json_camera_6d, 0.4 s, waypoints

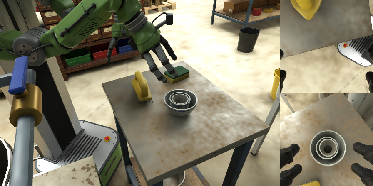R 88 -79 603, 59 67 44, -11 61 -79, 81, tips 18 -49 147, 18 49 147, -18 49 146, -18 -49 146. L -61 -160 864, 6 83 55, -99 11 -5, 126, tips 18 74 147, 18 -74 147, -18 -74 147, -18 74 147. Camera 1284, -8 -79 -60
{"right": {"position": [0.088, -0.079, 0.603], "rotation": [0.798, -0.418, -0.435, -0.109, 0.609, -0.786], "gripper": 0.081, "thumb": [0.018, -0.049, 0.147], "index": [0.018, 0.049, 0.147], "middle": [-0.018, 0.049, 0.146], "ring": [-0.018, -0.049, 0.146]}, "left": {"position": [-0.061, -0.160, 0.864], "rotation": [0.101, 0.542, -0.834, -0.993, 0.109, -0.049], "gripper": 0.126, "thumb": [0.018, 0.074, 0.147], "index": [0.018, -0.074, 0.147], "middle": [-0.018, -0.074, 0.147], "ring": [-0.018, 0.074, 0.147]}}

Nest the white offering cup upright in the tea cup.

{"right": {"position": [0.079, -0.080, 0.603], "rotation": [0.801, -0.414, -0.432, -0.109, 0.608, -0.786], "gripper": 0.082, "thumb": [0.018, -0.049, 0.147], "index": [0.018, 0.049, 0.147], "middle": [-0.018, 0.049, 0.146], "ring": [-0.018, -0.049, 0.146]}, "left": {"position": [-0.061, -0.160, 0.864], "rotation": [0.101, 0.542, -0.834, -0.993, 0.110, -0.048], "gripper": 0.126, "thumb": [0.018, 0.074, 0.147], "index": [0.018, -0.074, 0.147], "middle": [-0.018, -0.074, 0.147], "ring": [-0.018, 0.074, 0.147]}}
